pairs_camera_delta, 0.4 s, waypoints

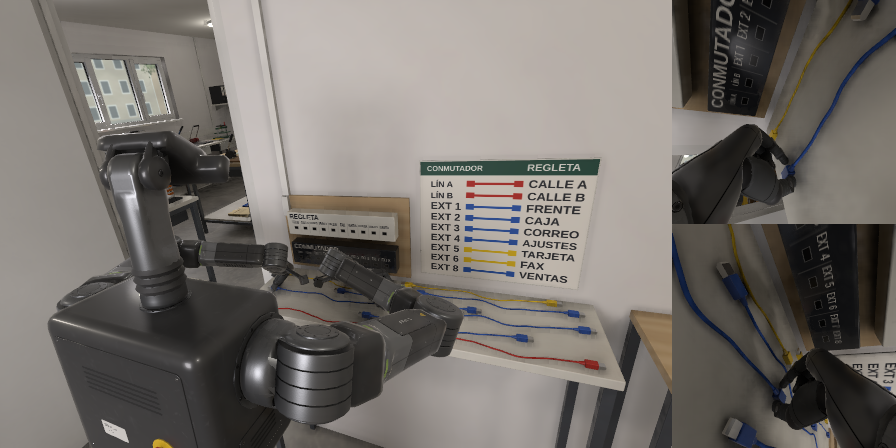R 143 231 1007, 58 81 9, 41 -38 83, 9, tips 14 31 124, 15 65 126, 6 43 74, -10 40 67, -21 40 59. L -200 210 1157, -41 75 52, -38 38 -85, 8, tips 14 -31 124, 15 -65 126, 6 -43 74, -10 -40 66, -21 -39 60. Base. Camera 1456, -10 -93 -36

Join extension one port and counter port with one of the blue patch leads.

R: position x=-1 y=+0 z=-1 rotation rx=-0.4 ry=-0.1 rz=+0.2 grip=-9 thumb thumb_x=+2 thumb_y=+18 thumb_z=-5 index index_x=+3 index_y=-20 index_z=-5 middle middle_x=+0 middle_y=+0 middle_z=-2 ring ring_x=+0 ring_y=+0 ring_z=-2 little little_x=+0 little_y=+0 little_z=-1 | L: position x=+0 y=-1 z=-1 rotation rx=-0.4 ry=+0.0 rz=+0.1 grip=-8 thumb thumb_x=+3 thumb_y=-26 thumb_z=-8 index index_x=+5 index_y=+27 index_z=-9 middle middle_x=+0 middle_y=+0 middle_z=-3 ring ring_x=+0 ring_y=+0 ring_z=-3 little little_x=+0 little_y=+0 little_z=-2 | base forward=+0 left=+0 turn_left=+0.0
